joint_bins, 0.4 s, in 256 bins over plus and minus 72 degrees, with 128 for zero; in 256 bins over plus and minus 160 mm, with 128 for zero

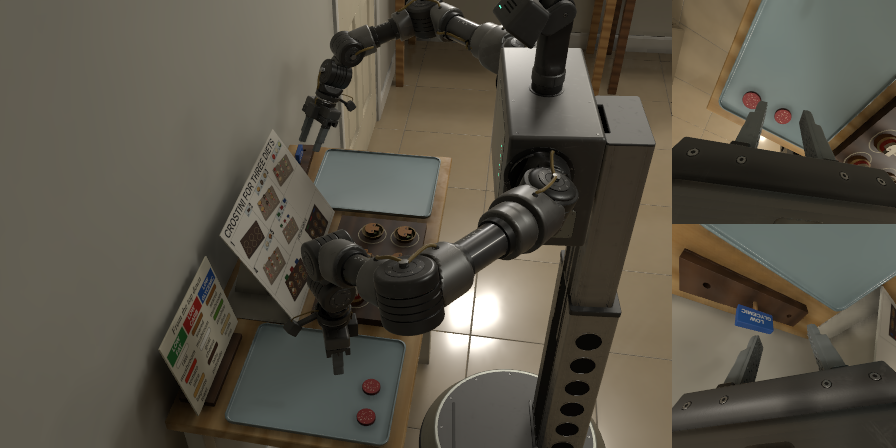R joints 86 57 -103 83 -45 9 75, 622 -402 113, 36 35 -87, -69 73 1, 57. L joints 106 56 -121 114 -70 1 -19, 452 395 135, 0 0 -100, 25 -97 0, 42. Torso joints 865. Base. Camera 275 1379 1346, 12 -75 -65, -99 -12 -5

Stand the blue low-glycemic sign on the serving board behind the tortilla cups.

125 122 128 112 130 133 125 132 128 128 128 128 128 128 128 98 128 128 128 128
